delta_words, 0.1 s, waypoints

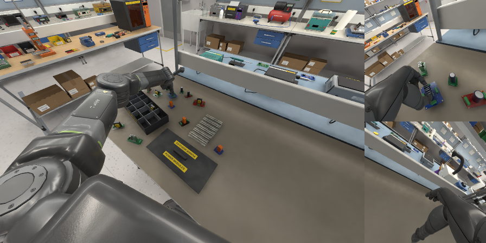R 535 248 107, 0 100 0, 79 0 62, 96, tips 15 -12 123, 21 106 124, 4 106 125, -13 107 122, -28 104 102. L -81 519 725, 22 97 14, 48 2 -88, 12, tips 15 -28 124, 15 -66 125, 7 -43 65, -10 -41 57, -21 -40 52. Base. Head 23 49. Camera 1423, -1 76 64, 100 1 0

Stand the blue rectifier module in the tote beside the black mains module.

R left 1 up 1 tipaway 0 L left 10 up 50 near 10 tipleft 1 close 12t501487496i502513496m500499499r500500500l500500499 B500499500 E497496
